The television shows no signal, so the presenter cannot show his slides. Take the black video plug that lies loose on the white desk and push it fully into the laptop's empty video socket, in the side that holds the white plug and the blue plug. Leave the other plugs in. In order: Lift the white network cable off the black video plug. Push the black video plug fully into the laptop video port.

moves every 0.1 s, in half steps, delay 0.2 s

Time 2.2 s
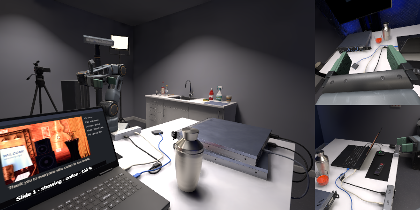C510 R434509458590510457456512411094e423488557

hold
R506502496501496503500
R515506488502490507500
R530512477505480515500
R545518465507468522460
R557524455507460528460
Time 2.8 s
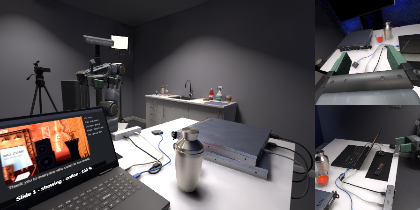C510 R437510456592514462461511409094e421487555

R566530450505458532460
R573536446503456533460
R579540444501456532463
R582546441498460533500
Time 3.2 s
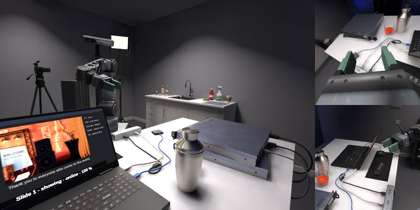C510 R450516446593535492487510401063e411482537

R584550441494462532500
R583554443491464529500
R581558443492466527500
R577564443491470524500
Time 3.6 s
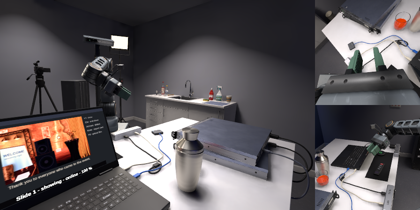C510 R466525435582555516513509401031e412483511

R573568442487472523500
R570572443486474520500
R568578442485476518500
R561582439484480515500
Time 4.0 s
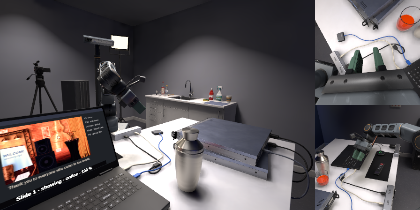C510 R485541421562573530538506408030e423492488

R555584437483480511500
R545584438483482506500
R533582440484488503500
R518572445488492498500
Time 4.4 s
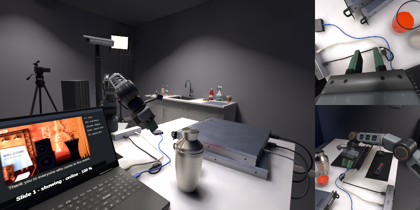C510 R497559408548582531552501415030e436510472

R507560452491494497500
R501544464493496495500
R499528478
R500514489
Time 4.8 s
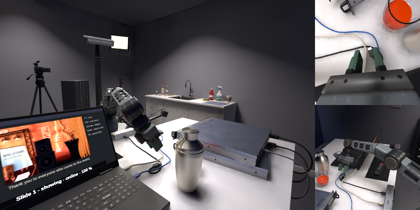C510 R501574397547584527558494419030e442528462

R500504494
hold
hold
hold
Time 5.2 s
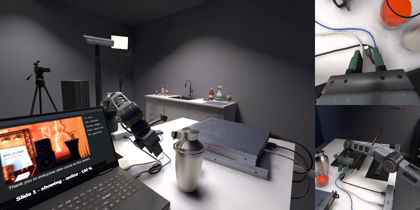C510 R501577395548584526558493419030e442535459

R500504500500502500497
R501512498
R501520498503506499500
R503526497504508500500
R503528497504508501500
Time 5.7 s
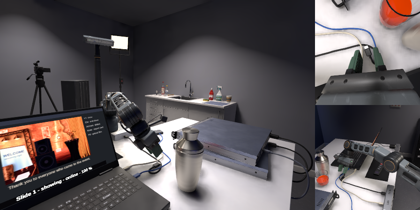C510 R501578395548584526557492418030e442535459

R503530497504508501500
R501528498504506501500
R501524498
R501520498
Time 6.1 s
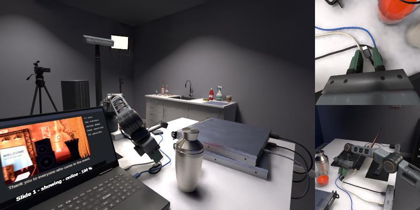C510 R501583394549583526553495415027e442536459

R500516500
R500510500
R500508500
hold
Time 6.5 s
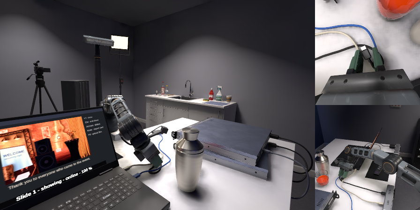C510 R501589394549583526551496414027e442538458

hold
R500504500502502501495
R500500500
R498494499
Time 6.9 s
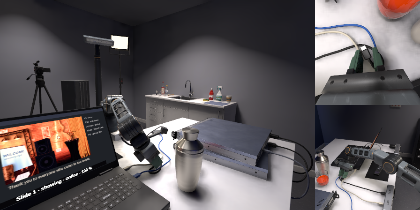C510 R501589394549583526551496414027e442538458

R496490499
R494490498
R494494498
R494502498
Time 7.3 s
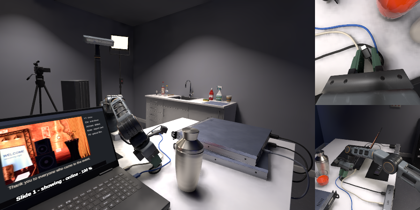C510 R501588394549583526550497414022e442538458

R496506499
R498510499
R500512500
R500510500
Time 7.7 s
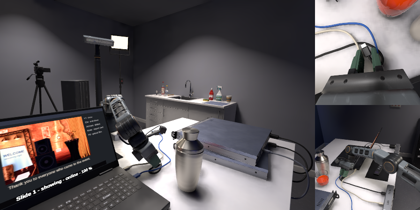C510 R500588393549583526550497414022e441538458

R500506500
R500504500
hold
hold
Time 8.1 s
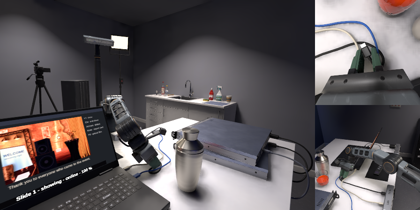C510 R500590393549583526551497414022e441538458

hold
R500500500502500501505
hold
hold
hold
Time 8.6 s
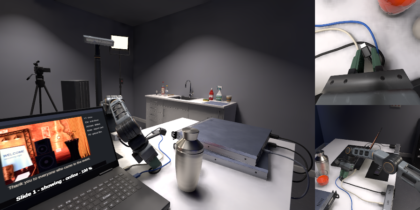C510 R500590393549583526550497414022e441539457

hold
hold
hold
R502498501
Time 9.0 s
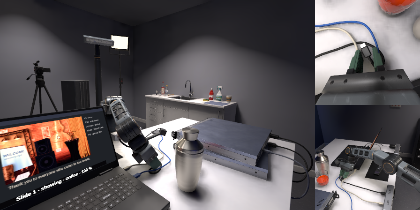C510 R500590393549583527550498414027e441539457

R505500504500498500500
R508500507
R510500508500498500473
R510500508
R509500505500498500500
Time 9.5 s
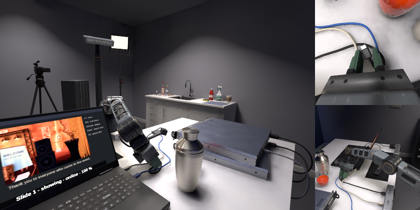C510 R501590394549583527551498414027e442539458

R507500505
hold
R503500503
R504502501
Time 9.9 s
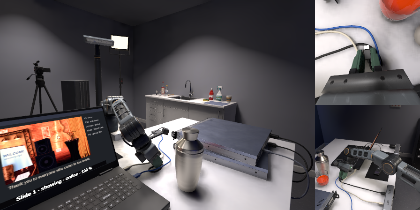C510 R502590395548583528552498415019e443539458

R504502501
hold
hold
hold
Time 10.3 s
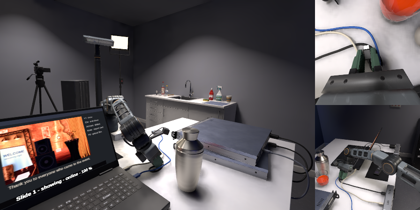C510 R503590395549583528552498415019e443539458

hold
R502502501498500499510
R502502501498500499505
R502502501500500500500
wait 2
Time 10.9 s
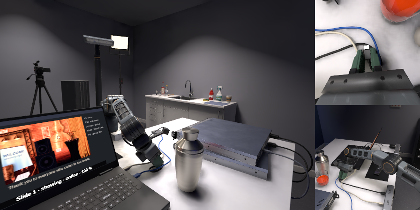C510 R503590396549583527552497415019e443538459

hold
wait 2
R502500501
R506500502
R507500505
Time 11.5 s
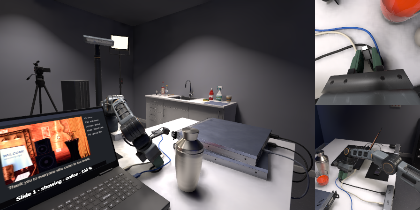C510 R503590396549583527552497415024e443538458

R507500505
R506500502
hold
hold
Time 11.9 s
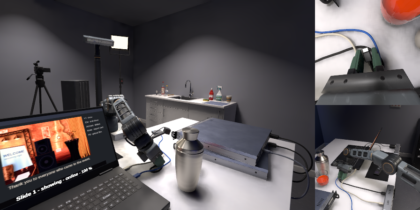C510 R504590396549583527552497415024e444538459

R500500500500500500476
hold
hold
hold
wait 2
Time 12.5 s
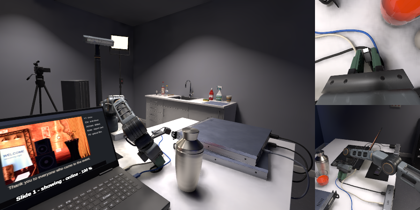C510 R505590396549583527553497415020e444538459

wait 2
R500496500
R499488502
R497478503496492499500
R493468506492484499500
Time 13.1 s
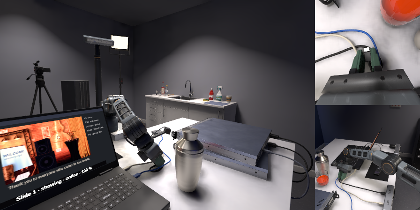C510 R504590396549583527553497415019e444538459

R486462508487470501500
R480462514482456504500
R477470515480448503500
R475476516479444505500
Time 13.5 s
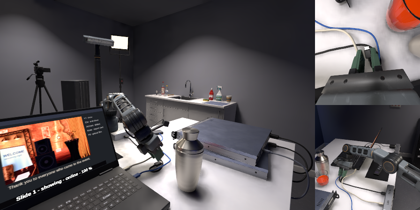C510 R502583398544585529567491426017e443535460

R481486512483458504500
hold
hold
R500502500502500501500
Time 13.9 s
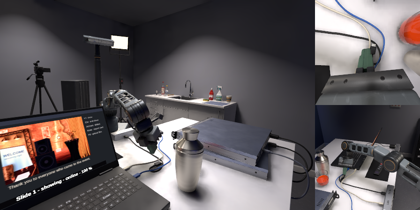C510 R498578401532590530587485453000e444531462

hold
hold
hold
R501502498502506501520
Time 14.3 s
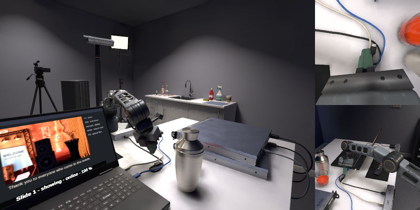C510 R498578401531590530588485454000e444532461

R502506494504512500500
R503510491509520499500
R505514487511528498500
R506518485513534499500
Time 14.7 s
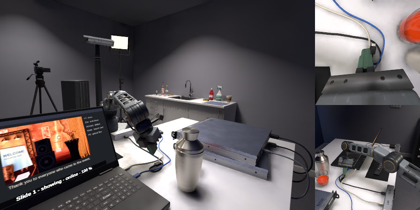C510 R498579400533589531584487448000e444533461

R508516484514534497500
R506518483514534497500
R506516483513534499500
R505514487511528500500
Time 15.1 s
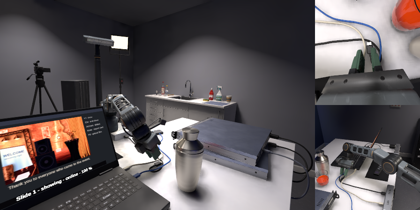C510 R500583397542586530569492428020e443537459

R503514491509520499500
R502514494
R501514498501504498500
R500516500
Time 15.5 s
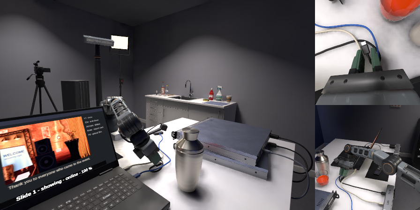C510 R500586394548583528554498416020e442540457

R500514500500500500500
R500512500
R500508500
hold
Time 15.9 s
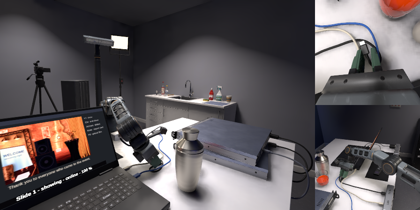C510 R501589394549583528553498415020e442540457

R500502500
hold
hold
R500502500500500500509
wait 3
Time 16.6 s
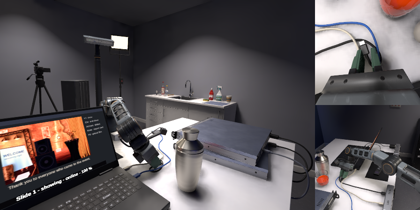C510 R500590394549583528553498415020e442541457

hold
hold
hold
R501502503
R502502505500498500500
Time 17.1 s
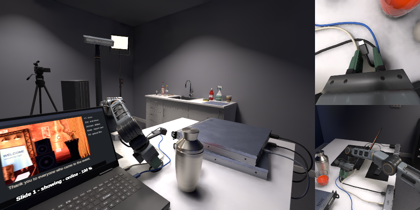C510 R500590394549583528553498415029e442541457

R505502508500496500500
R508502512499494502500
R512504515501494503500
R513504516502494501471
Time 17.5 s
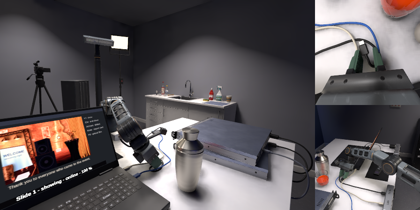C510 R501590394548583529554497416029e442540457

R514504514500494500500
R513504511500496500500
R510504508500496500500
R507504505
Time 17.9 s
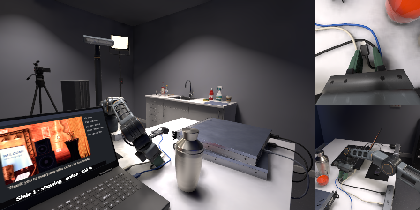C510 R502590397546583531558498418029e443540458

R506506502
R506506502
hold
R506506500500498500500
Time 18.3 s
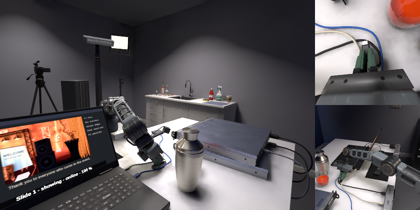C510 R504590398546583532559498420006e444540458

hold
R504506501
hold
hold
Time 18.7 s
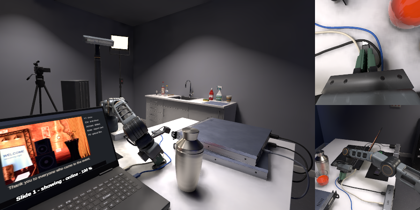C510 R504590398545583533560499420006e444542458

R504506501500500500523
hold
hold
hold
hold
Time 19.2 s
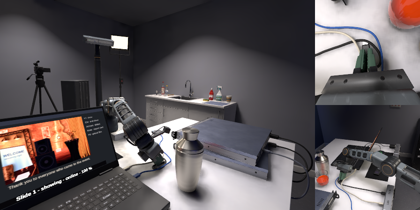C510 R504590398546583532560498420006e444541458

R502506501
hold
hold
hold
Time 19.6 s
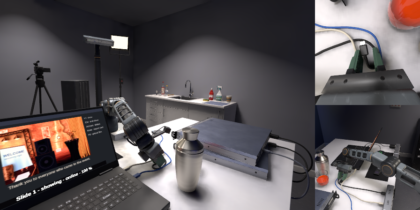C510 R504590398546583532560498420028e445542458

hold
R498504499
R499502497
R497500497500502500500
R494500498
R495500502
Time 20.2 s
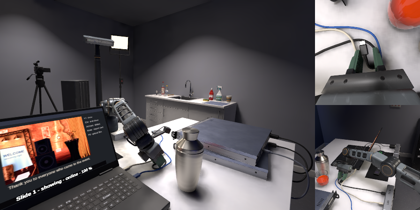C510 R504590398546583532560498420029e444542458

R495500507
R497500509
R497498507
R499498504
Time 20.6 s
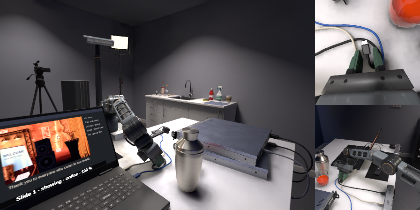C510 R503590399546583532559498419029e444538459

hold
hold
R502502501
R504502501502498501500
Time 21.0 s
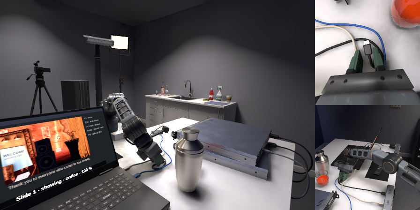C510 R503590399546583532559498419029e443536459

R509500503502496501500
R512500507502496501500
R513502511501496503500
R513502511499496502500
